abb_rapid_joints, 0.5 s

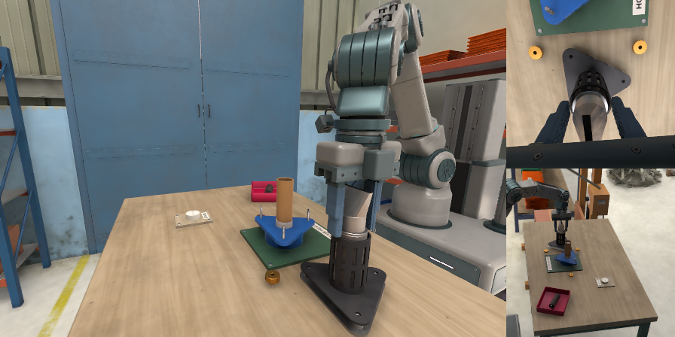R joints 5 25 35 96 -16 64 -54, 531 180 119, 0 0 -100, -100 3 0, 53. Torso joints 405. Camera 797 420 270, -39 -90 -20, -91 40 0
MoveAbsJ [5.3,25.4,34.9,95.8,-16.1,63.9,-53.8], vmax, fine, tool0;
g_MoveTo 52.7;
Set_torso [404.6];

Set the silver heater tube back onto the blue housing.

MoveAbsJ [5.4,25.3,35.0,95.6,-15.8,64.2,-54.0], vmax, fine, tool0;
g_MoveTo 29.7;
